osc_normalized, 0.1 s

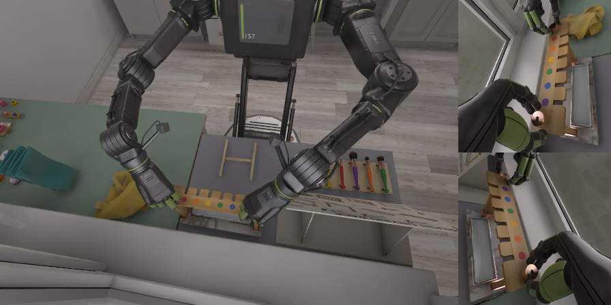R 635 -193 216, 1 0 -100, 65 76 0, 20, tips 14 29 124, 24 64 125, 7 64 125, -10 40 64, -21 39 58. L 631 58 216, -1 1 -100, -57 82 1, 33, tips 14 -23 124, 24 -71 125, 7 -71 125, -10 -40 60, -22 -39 54. Base. Camera 819 71 871, -46 -17 -87, -20 98 -8

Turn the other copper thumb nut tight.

[-0.002, 0.000, -0.001, 0.004, 0.002, -0.217, 0.90, 0.004, -0.011, 0.009, 0.000, 0.000, 0.000, 0.000, 0.000, 0.000, 0.000, 0.000, -0.011, 0.002, 0.003, -0.007, -0.005, -0.001, -0.002, 0.005, 0.002, 0.219, 0.31, 0.000, 0.000, 0.000, 0.000, 0.000, 0.000, 0.000, 0.000, 0.000, 0.000, 0.000, 0.000, -0.004, -0.005, 0.008, 0.000, 0.000, 0.000]
